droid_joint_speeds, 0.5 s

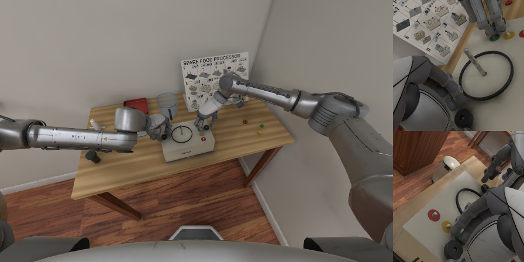R joints 63 39 -64 92 104 -67 -59, 599 -48 126, 1 1 -100, -41 91 1, 34, tips 14 26 135, 25 75 135, 7 76 135, -11 43 71. L joints 56 63 -86 129 24 -54 72, 545 151 128, 0 -1 -100, -88 47 0, 33, tips 15 -26 134, 26 -75 135, 7 -76 135, -11 -43 71. Torso joints 835. Base. Head 0 52. Camera 131 1 687, 62 0 -79, 0 -100 0

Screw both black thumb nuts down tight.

[0.24, -0.49, -0.09, -0.70, 0.11, -1.06, -1.59, 0.68, 0.000, 0.000, 0.000, 0.000, 0.000, 0.000, 0.000, 0.000, 0.000, 0.000, 0.000, 0.000, -0.14, -0.55, 0.24, -0.04, 0.05, -1.58, 1.36, 0.69, 0.000, 0.000, 0.000, 0.000, 0.000, 0.000, 0.000, 0.000, 0.000, 0.000, 0.000, 0.000, -0.001, 0.000, 0.000, 0.000, 0.00, 0.00]
